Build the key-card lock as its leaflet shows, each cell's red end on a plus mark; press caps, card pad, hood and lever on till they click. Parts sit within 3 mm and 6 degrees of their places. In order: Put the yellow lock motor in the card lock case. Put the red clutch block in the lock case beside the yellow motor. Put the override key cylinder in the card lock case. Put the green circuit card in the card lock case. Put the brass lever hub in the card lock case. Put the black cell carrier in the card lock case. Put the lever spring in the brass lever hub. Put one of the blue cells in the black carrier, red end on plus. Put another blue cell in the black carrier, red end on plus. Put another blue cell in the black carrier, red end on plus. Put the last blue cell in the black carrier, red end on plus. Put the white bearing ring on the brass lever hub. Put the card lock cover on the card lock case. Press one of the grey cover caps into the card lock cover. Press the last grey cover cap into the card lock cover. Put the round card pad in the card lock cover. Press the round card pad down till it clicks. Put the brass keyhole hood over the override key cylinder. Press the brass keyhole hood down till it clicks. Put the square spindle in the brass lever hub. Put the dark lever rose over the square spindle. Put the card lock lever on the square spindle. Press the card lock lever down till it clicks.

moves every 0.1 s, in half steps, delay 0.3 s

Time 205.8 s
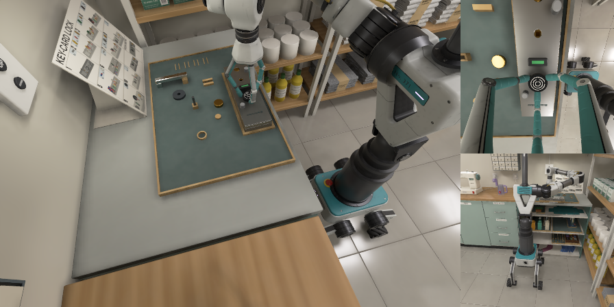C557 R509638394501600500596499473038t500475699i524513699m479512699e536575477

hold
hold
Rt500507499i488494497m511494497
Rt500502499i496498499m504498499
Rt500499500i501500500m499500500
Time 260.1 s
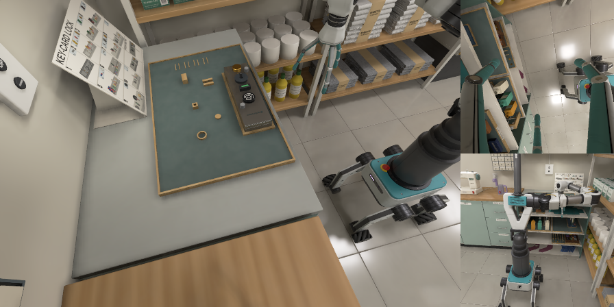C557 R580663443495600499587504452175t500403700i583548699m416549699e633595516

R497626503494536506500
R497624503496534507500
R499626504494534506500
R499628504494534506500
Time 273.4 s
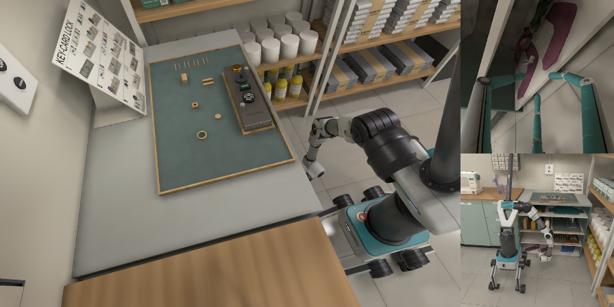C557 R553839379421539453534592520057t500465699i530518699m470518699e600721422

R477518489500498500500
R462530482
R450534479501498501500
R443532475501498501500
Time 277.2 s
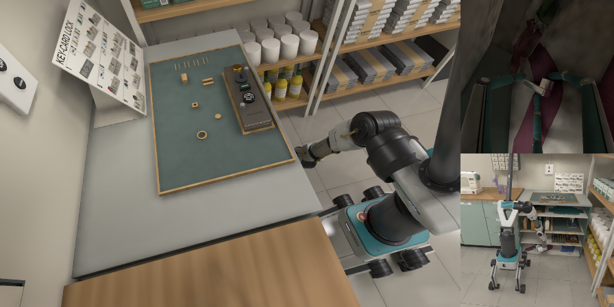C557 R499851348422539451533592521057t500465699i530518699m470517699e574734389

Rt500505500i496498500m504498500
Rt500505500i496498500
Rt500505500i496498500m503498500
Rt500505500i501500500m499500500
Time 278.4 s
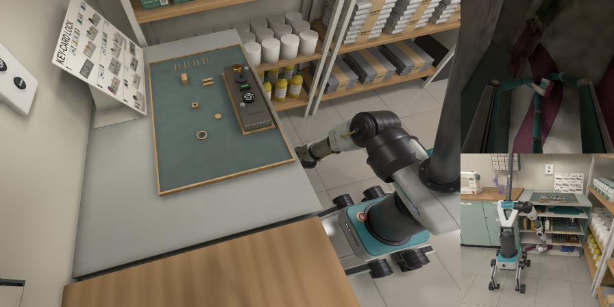C557 R499851348422539451533592521037t500485699i526515700m474515699e574734389

Rt500505500
Rt500505500
Rt500505500
Rt500505500
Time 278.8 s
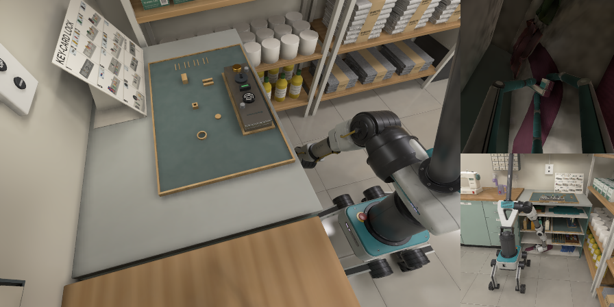C557 R499851348422539451533592521033t500491699i526515700m474515699e574734389

Rt500505500
Rt500503499i495497499m504498499
Rt500508496i486492496m513493497
Rt500512494i480489494m520489495
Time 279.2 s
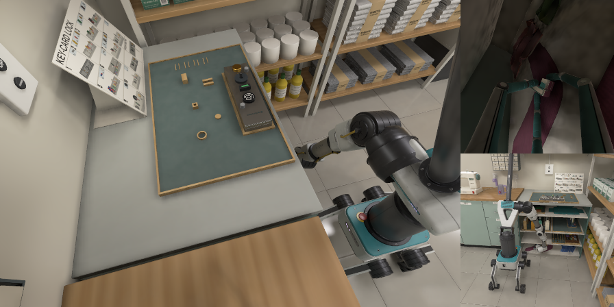C557 R499851348422539451533592521028t500498699i526515700m474515699e574734389

Rt500508496i486493496m516492496
hold
R500494500m515493496
R500490500t500502500
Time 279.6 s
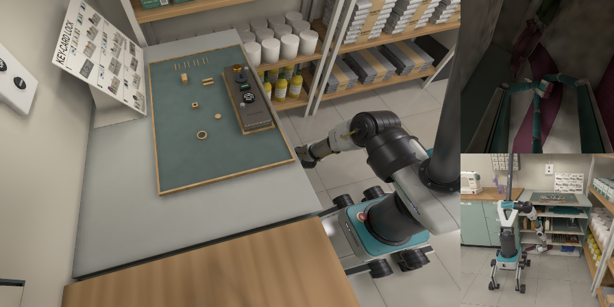C557 R500851348422539451533592521022t500506696i517508697m476513699e574734389

R500484500i497499499m516493495
Rt500503499m516492495
Ri496498499m517492495
hold
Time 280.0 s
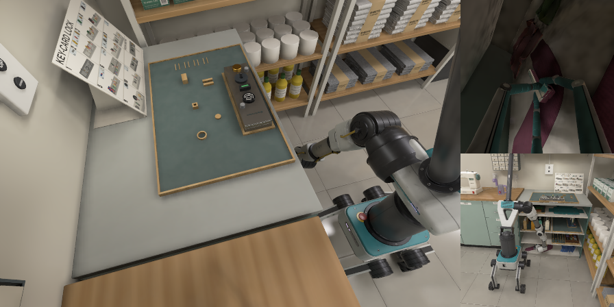C557 R499851348422539451533592521019t500508695i511506695m477512699e574734390

Rt500506498i493496498m520491494
hold
Rm521490494
Ri493497498
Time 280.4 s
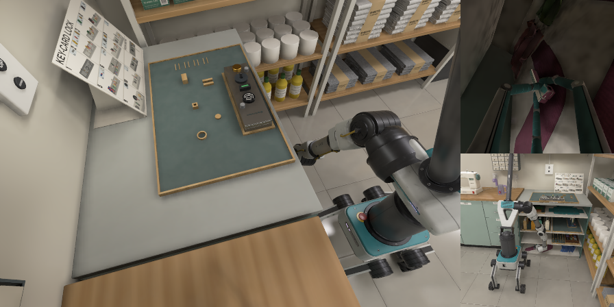C557 R499849348422539451533592521019t500509695i510505695m477511699e574733393

R500494500
R500492500t500504498i493497497m522491493
Ri492497497
Rt500504498m523491493
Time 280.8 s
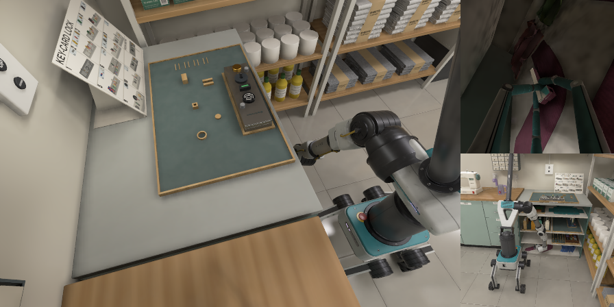C557 R499849348422539451533592521019t500512694i509504695m477510699e574733393

Ri492496497
hold
hold
R513494504
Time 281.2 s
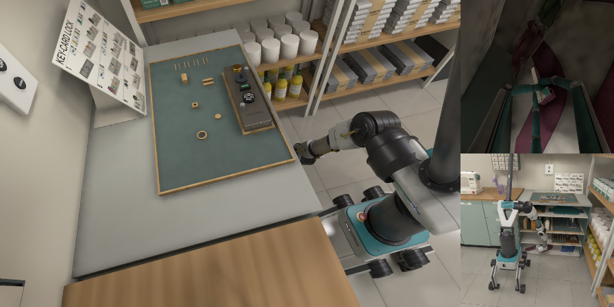C557 R499849348422539451533592521019t500513694i508504695m477509699e574732393

R524492510
R534492514
R535492512
R537494514
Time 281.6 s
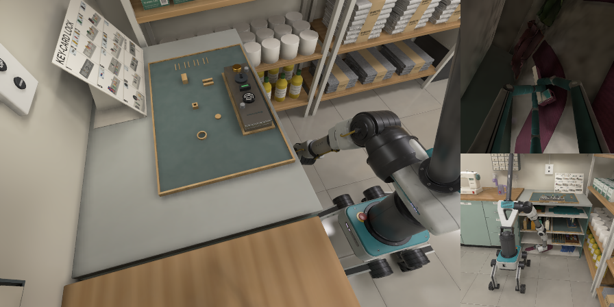C557 R500849348422539451533592521017t500516692i505501694m478506699e574732394

R538494512t500496501i495499499m524495493
R538494515
R541492515
R541492515
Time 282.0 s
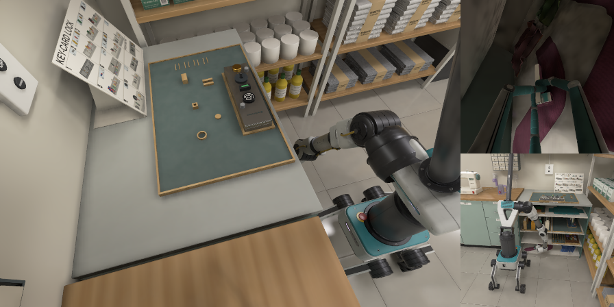C557 R506848351422539451533592521015t500518691i503500693m480503698e577731399

R544492515
R544492518
R547492518i495500499
R548494517
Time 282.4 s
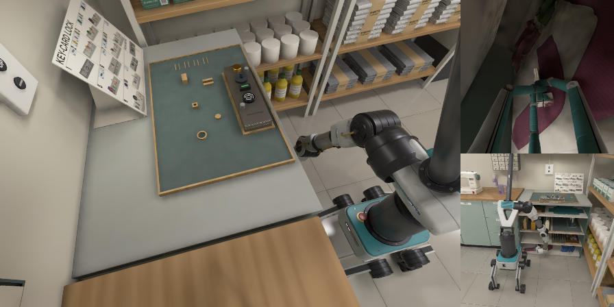C557 R512847353422539452533592521008t500518690i501499693m490495695e581730403

R548494517
R547494518i494499498
R545492517
R544492515
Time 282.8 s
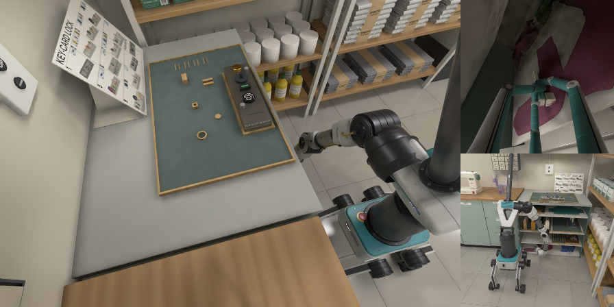C557 R521847357422539451533592521005t500516691i503499694m494496694e585729407

R538494515
R526496511
R513496504
hold
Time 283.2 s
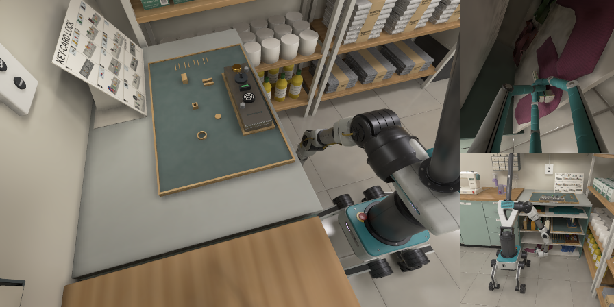C557 R529846360422539451533592521004t500515692i503499694m494496694e589729410

hold
hold
R499498504491500494500
R494500509482500490500
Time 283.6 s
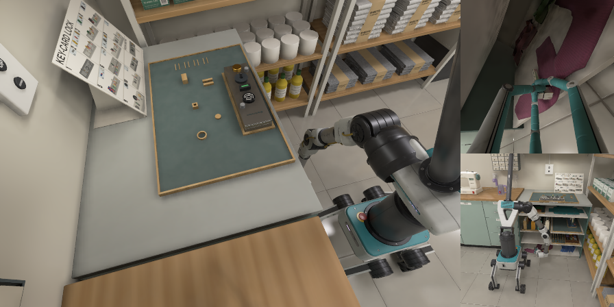C557 R532846361422539451533592521004t500515692i503499694m495496694e591728411

R493502513474500486500
R492502511472500483500
R492502511472500483500
R492504511472500483500m508502498
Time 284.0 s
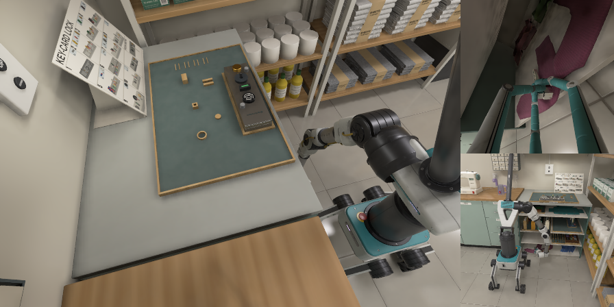C557 R532846361423539450535592518004t500515692i503499694m495496694e590728411

R493504510473500485500
R493502510476500485500
R496494507483500489500
R500484506
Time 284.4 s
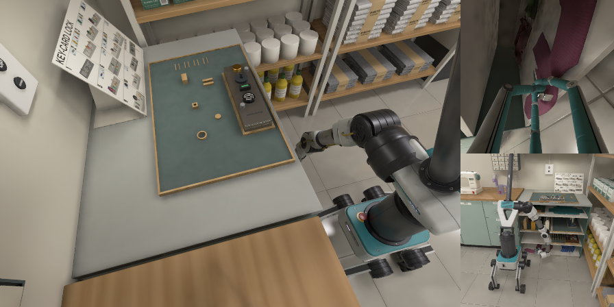C557 R531847363427537443545589500004t500515692i503499694m495496694e586730407

R503478506
R503474506t500491505i503505502m499507502
R503474503t500486507i509508504m493511504
R504474501m492509503
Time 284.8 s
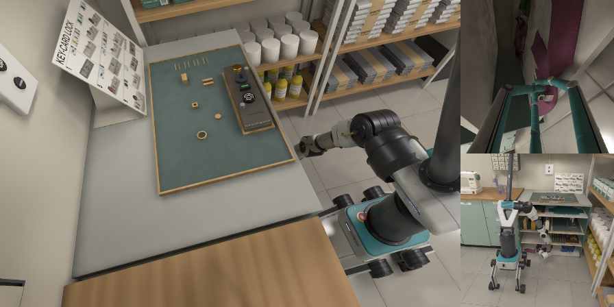C557 R530846365430535438552585490004t500515692i503499694m495496694e585731404

R503482500t500490504m496506502
hold
R500494500t500505497i493497497m507497497
Rt500496501i498500501m501499501
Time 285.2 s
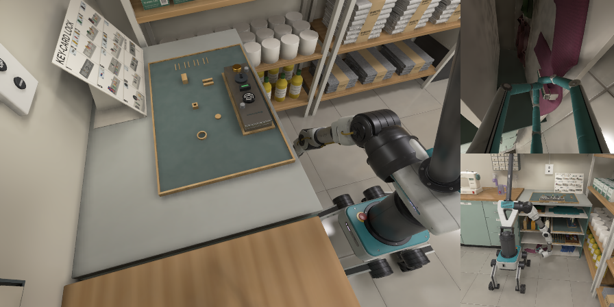C557 R531843365430536439552585490007t500505697i511504698m488505698e584727412

Rm501500502
Ri500500502m500500502
Rt500498501i497498501m503499501
Ri497498500m504498500
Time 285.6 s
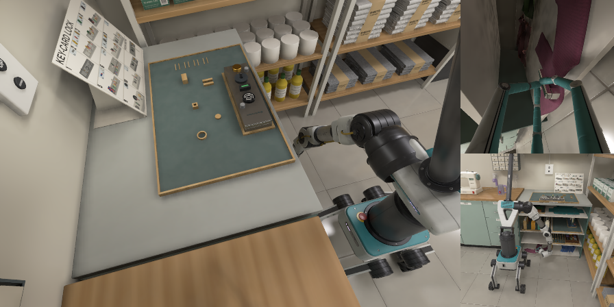C557 R531842365430535438552585490005t500503697i510506697m490506697e584726413

R500498500i496498500m504497500
Ri495497500m505497500
Rm505497500
Ri494497499m506497499
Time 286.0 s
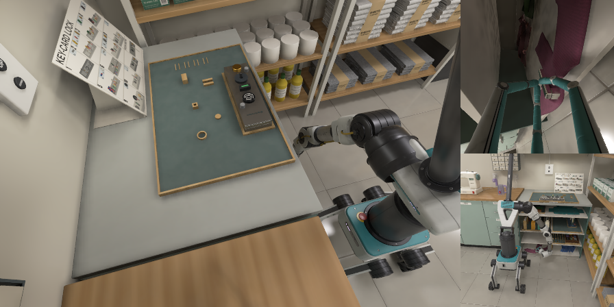C557 R531842365430535438552585490002t500497699i509505700m491505700e584726413

Rt500506498i493496497m507496497
Rt500506498i493496497
Rm507496497
R500496497501500501500t500504498i495497497m506497497
R496494493507500504500t500496499i501501498m499501498
R493492487513500507500t500484500i510506499m489506499
R491494483518502510500t500480500i514508500m485508500
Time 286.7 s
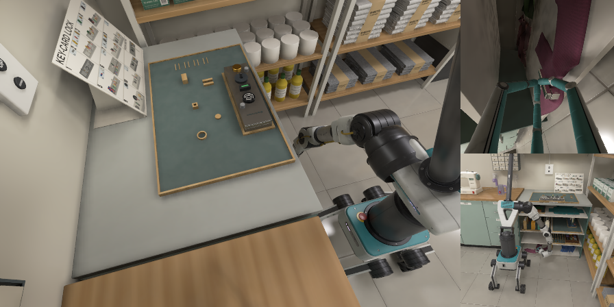C557 R531842366430535438552585490000t500497700i506503700m494504700e584726413

R493496479523502511500
R494498477527504513500t500494500i506504500
R496498476530504512500
R497500475531506514500
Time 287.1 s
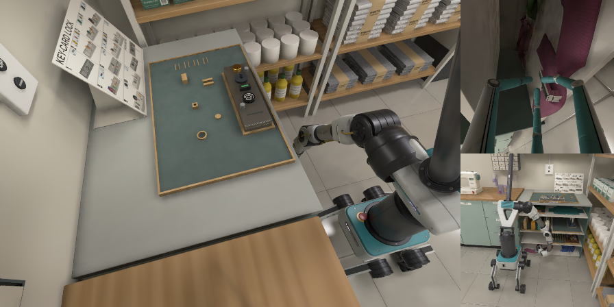C557 R529841363428537442548588496029t500479699i517510699m482510699e584725414

R494500475531506514500
R496502476530504512500
R497506480527504510500
R498510484520504508500
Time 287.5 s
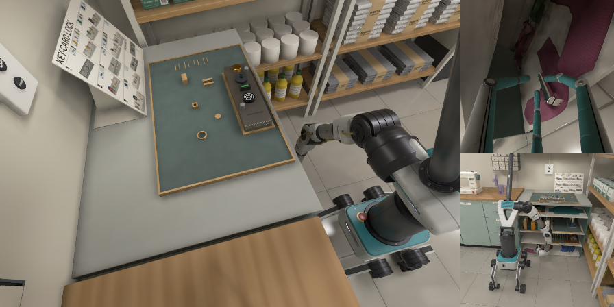C557 R528842360423541451541591512036t500476699i521512699m479512700e587724416

R500510489511502506500
R499506496
hold
hold
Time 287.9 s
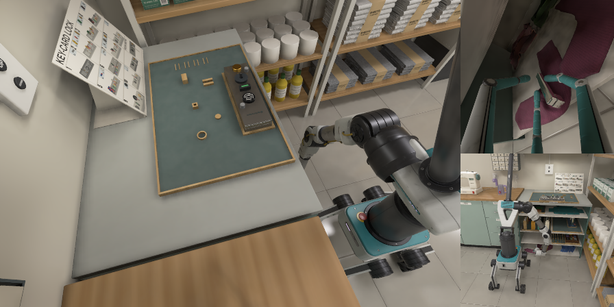C557 R527844357419543459536590525036t500476699i521512699m479512700e591727414

hold
R500504494500502500500
R499510493500504497500
R499518493
R499520499t500503500i498499500m503499500
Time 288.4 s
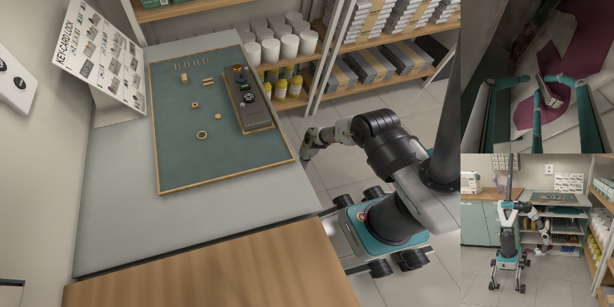C557 R527845357419543460535590526036t500476699i521512699m479512700e591728412

R500518497t500503499i497498499m504498499
R501514499t500506499i493496499m508496498
R501510501t500501500i500500501m501500500
Rt500504499i496498499m505498499
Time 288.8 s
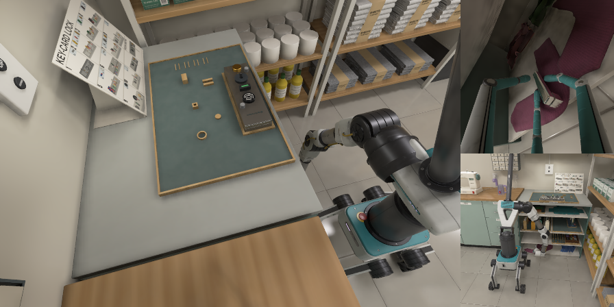C557 R527848356419544461536590525035t500476699i520512699m479512700e592730409

R500502500t500498501i502501501m497502501
R500502500
hold
hold
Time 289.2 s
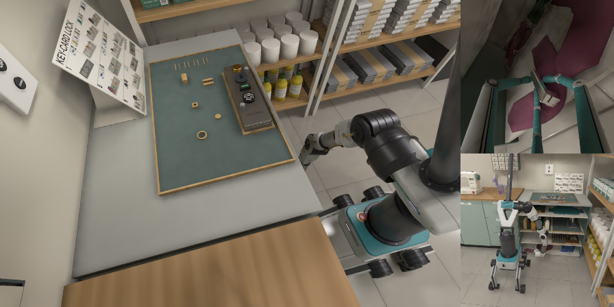C557 R527850356419544461537590525026t500481699i517510699m484509699e591731406

hold
Rt500503500i497498500m502499500
Rt500505500i495497500m504498500
Rt500505500m504498500
Rt500505500i499499500m504498500
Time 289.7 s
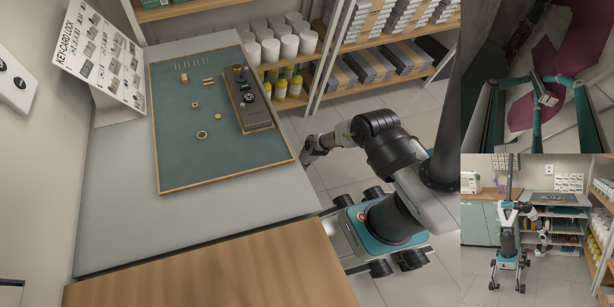C557 R527851356419544461537590525029t500479700i518511700m482510699e591732405

Rt500505500m500501500
Rt500505500
Rt500502499i496498499m503499499
Rt500505498i492495497m509495498
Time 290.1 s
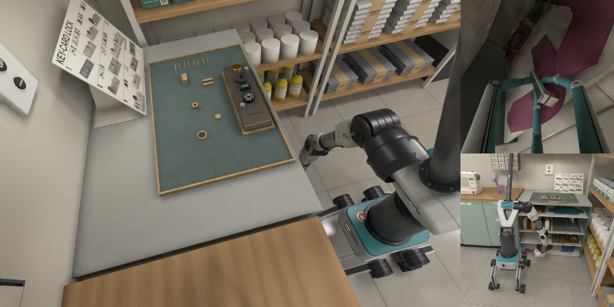C557 R527851356419544461537590525021t500485700i515509700m484508700e591732405

Ri492496498m508496498
R501494499
R501492499i493497498
R500488500
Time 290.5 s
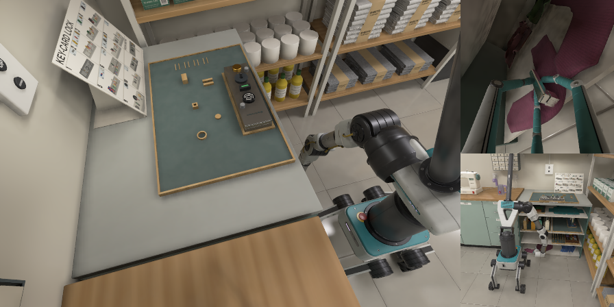C557 R527851356419544461537590525018t500487699i514508700m485508700e591732405

R500486500
R500484500
R500484500
hold
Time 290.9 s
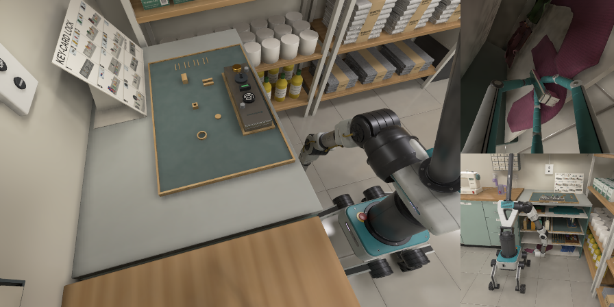C557 R527850356419544461537590525017t500489699i514508700m485508700e591731406

R500492500
Rm507496498
Rt500504498i492496497m508496497
Ri491495497
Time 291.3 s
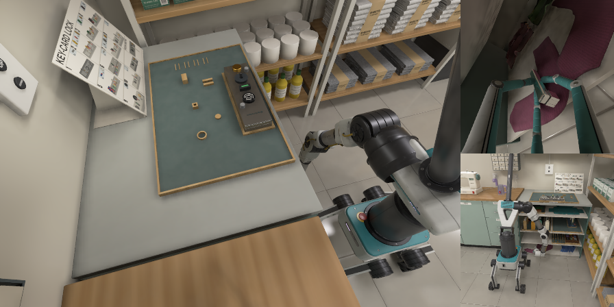C557 R527848356419544461537590525017t500489699i514508700m485508700e592730408

Rt500504499m509496497
R500500500
R500504500i491496497
R500508500
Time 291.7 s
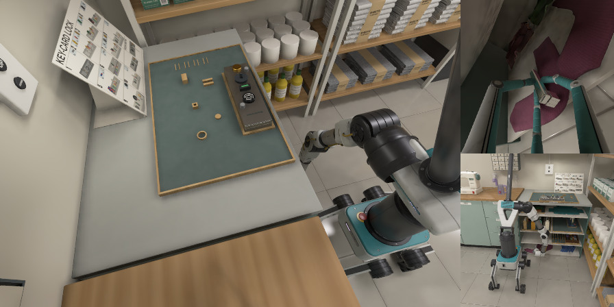C557 R527848356419544461537590525016t500490698i514508700m485508699e592730408

R500510500t500502499i493497498m506497498
R501506499t500501500i498499500m502499500
Rt500499500i501500500m499500500
Rt500499500i501501500m499501500
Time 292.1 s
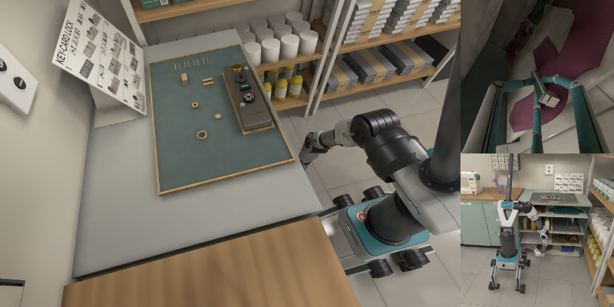C557 R526849356419544461537590525016t500490699i514508700m485508699e591731407

Rt500498500i501501500m499501500
Rt500497500i502501500m498501500
Rt500496500i503502500m496502500
Rt500495500m498502500
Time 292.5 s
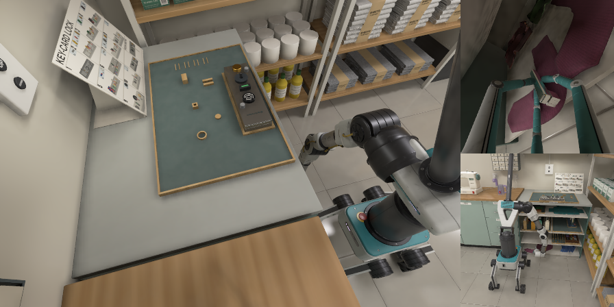C557 R527850356419544461537590525018t500489699i516508700m484508700e591731406

Rt500495500i500501499m500500499
hold
Rm501500500
R500498500
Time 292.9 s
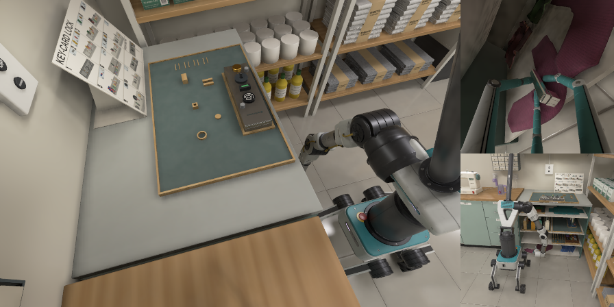C557 R527850356419544461537590525027t500483699i519510700m481511700e591731406

R500502500
R500502500500498500500
R500502500501498499500t500499501
hold
R500500500
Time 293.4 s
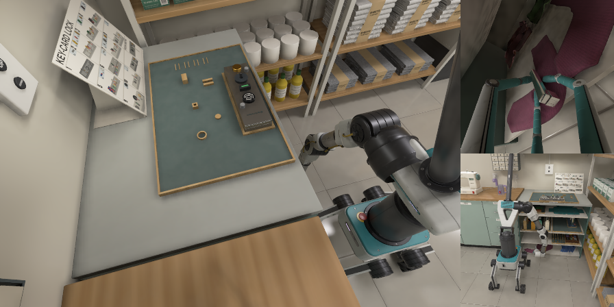C557 R527851356419544461537590525027t500481699i518510699m482510700e591732405

hold
Rt500504500i498499500m503499500
Rt500506500i496498500m505498500
Rt500506500i496498500
Rt500506500i496498500m501500500
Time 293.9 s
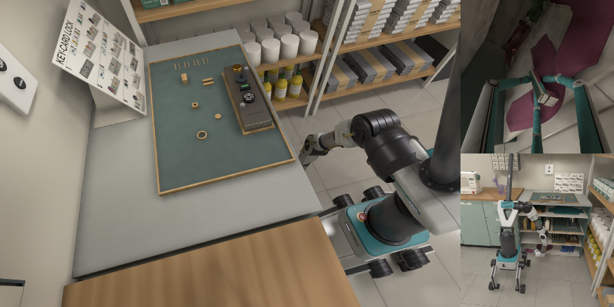C557 R527852356420545461537589526028t500480700i518510699m482509699e591732405

Rt500503499i498499499m503499499
Rt500508497i493496497m509495497
hold
R500494500t500506498i494496498m507496498
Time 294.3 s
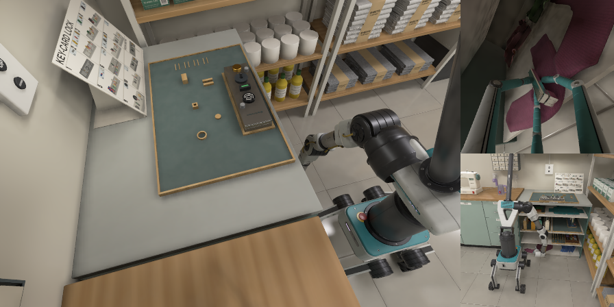C557 R527852356420545461537589526020t500485701i515509700m485508700e591732405

R500492500
R500490500
R500488500
R501484499
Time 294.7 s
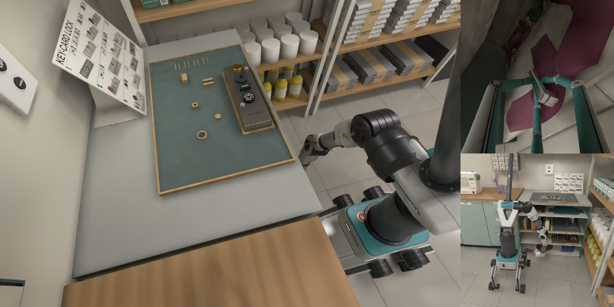C557 R527851356420545461537589526019t500486700i514508699m486508700e591732405

R501484499
R501488499
R500492500
Rt500505498i493496498m508495497
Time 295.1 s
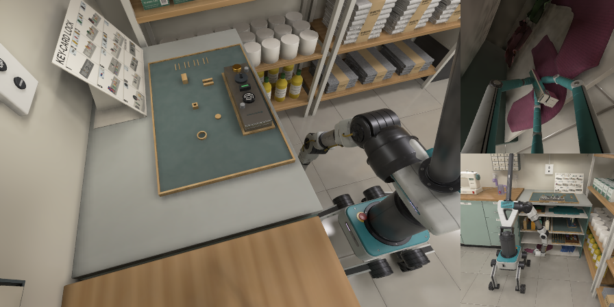C557 R527850356420545461537589526019t500486699i514508699m486508700e591731407

Rt500506498i492496498m509495497
Rm509494497
hold
R500500500499500501500
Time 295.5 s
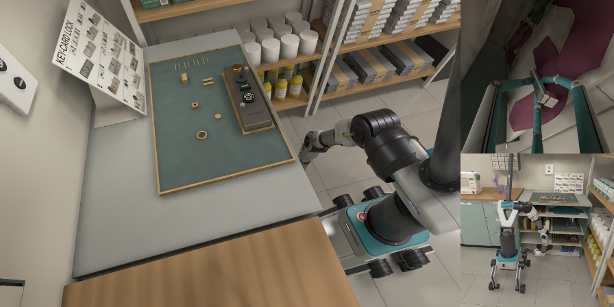C557 R527849356420545461537589526018t500487699i514508699m486509700e591730408

R500502500
R501504499499500504500
R501506499499500504500
R501506499499500504500
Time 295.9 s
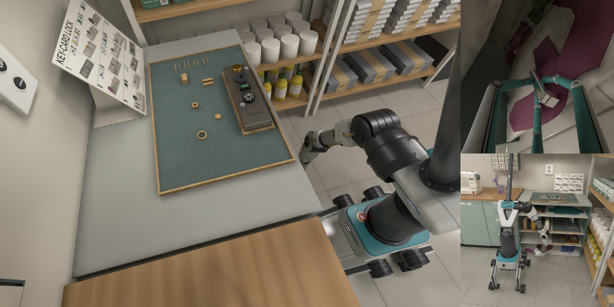C557 R527849356420545461537589526018t500488699i514508700m486509700e591730408

R500506500
R494502497499500501500
R487500493
R482498490
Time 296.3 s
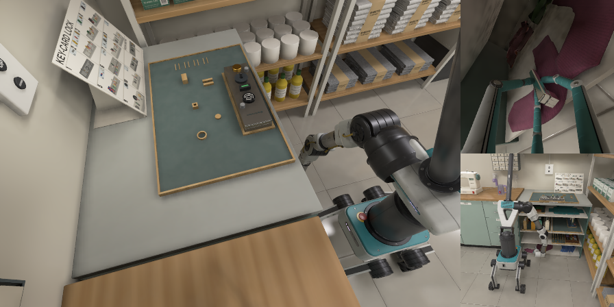C557 R527850356419542460535590525018t500488699i514508700m486509700e591732404

R480498489
R480496489
R480496489
R479498490
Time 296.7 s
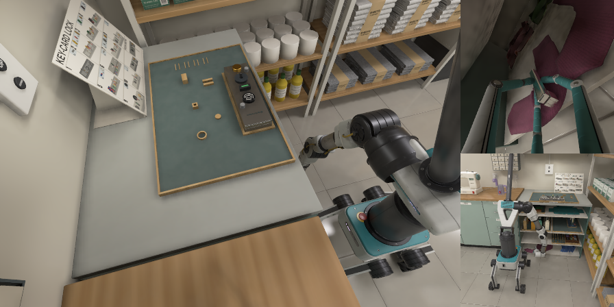C557 R525851355418542460534591524018t500488699i514508699m486509700e590733402

R479498490
R480498489
R482496487
R480496489
